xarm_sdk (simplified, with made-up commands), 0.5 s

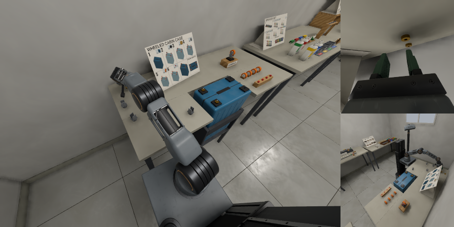R 770 72 65, 61 -24 -76, 37 93 0, 42. Base. Head -27 52. Camera 7 132 609, 55 -28 -79, -46 -89 0
arm.set_servo_cartesian([770.3, 72.3, 64.9, -179.7, 40.9, 158.7])
arm.set_gripper_position(375)
base.move(0.0, 0.0, 0.0)
head.move(-27.5, 52.0)

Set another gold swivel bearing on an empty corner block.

arm.set_servo_cartesian([809.0, 88.3, 53.6, -180.5, 45.5, 172.9])
head.move(-27.4, 52.0)
